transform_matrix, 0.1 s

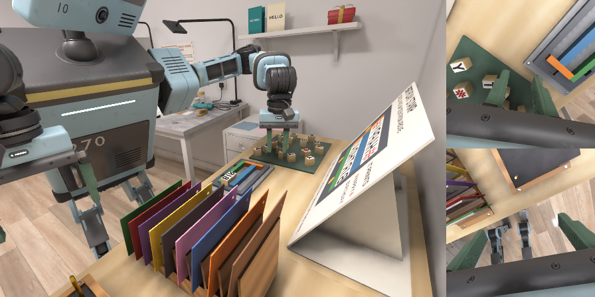R 406 -158 161, -1 0 -100, 0 -100 0, 110. L 422 404 75, -1 -1 -100, -78 -62 1, 35. Base. Camera 785 -124 366, -70 59 -41, 67 74 -7
right matrix: 1.000 0.000 -0.006 0.406 0.000 -1.000 -0.001 -0.158 -0.006 0.001 -1.000 0.161; gripper: 0.110
left matrix: 0.621 -0.783 -0.007 0.422 -0.783 -0.621 -0.006 0.404 0.000 0.009 -1.000 0.075; gripper: 0.035
base: 0.000 0.000 0.000

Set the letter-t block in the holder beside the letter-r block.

left matrix: 0.712 -0.702 -0.008 0.435 -0.702 -0.712 0.002 0.449 -0.007 0.004 -1.000 0.069
